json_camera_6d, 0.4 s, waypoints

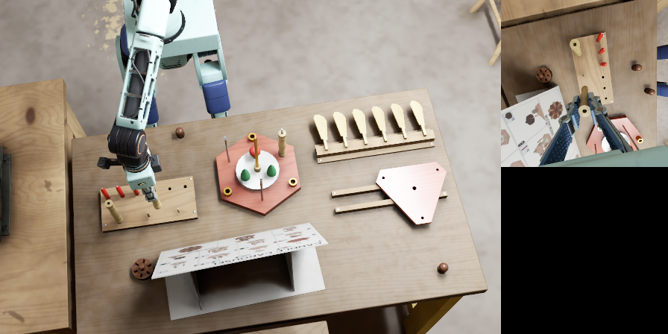R -260 63 1712, 5 43 90, -22 -88 43, 18. Base. Camera 1747, -4 -43 -90
{"arm": {"position": [-0.260, 0.063, 1.712], "rotation": [-0.974, 0.220, -0.054, -0.222, -0.877, 0.426], "gripper": 0.018}, "base": [0.000, 0.000, 0.000]}

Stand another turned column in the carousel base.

{"arm": {"position": [-0.115, 0.015, 1.651], "rotation": [-0.999, -0.006, 0.049, 0.026, -0.905, 0.424], "gripper": 0.000}, "base": [0.000, 0.000, 0.000]}
